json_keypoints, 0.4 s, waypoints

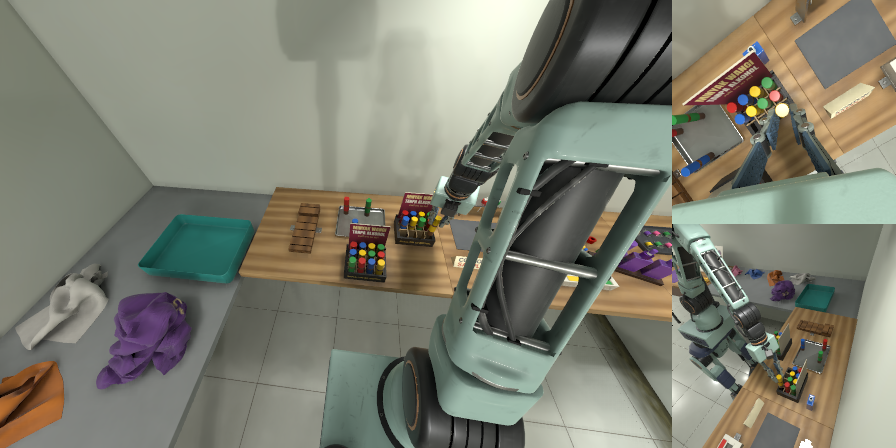R 512 -127 141, 30 -10 -95, -33 -94 0, 21. Base. Camera -3 144 680, 65 7 -76, 11 -99 0
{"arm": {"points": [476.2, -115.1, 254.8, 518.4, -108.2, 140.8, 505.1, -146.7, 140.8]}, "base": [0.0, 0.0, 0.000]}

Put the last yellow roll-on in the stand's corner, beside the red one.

{"arm": {"points": [475.5, -110.2, 245.9, 518.1, -108.9, 132.3, 506.7, -141.7, 133.0]}}
